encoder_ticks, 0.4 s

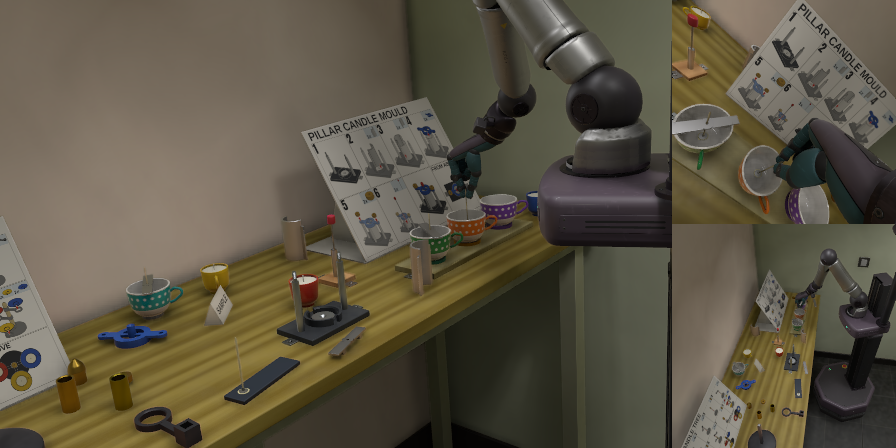R joints 29 40 -33 122 110 43 -133, 361 -315 127, 4 -2 -100, 95 -32 5, 0, tips 15 37 125, 17 52 126, 6 44 73, -10 40 64, -22 39 59. Torso joints 796. Base. Camera -2 1327 590, 36 -89 -29, -93 -35 -10
2383,2504,1668,3431,3302,2533,538,0,15,37,125,17,52,126,6,44,73,-10,40,64,-22,39,59,796,0,0,2048

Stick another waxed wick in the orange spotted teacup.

2385,2515,1671,3430,3316,2538,527,0,15,40,124,16,53,125,6,43,73,-10,40,64,-21,39,59,796,0,0,2048
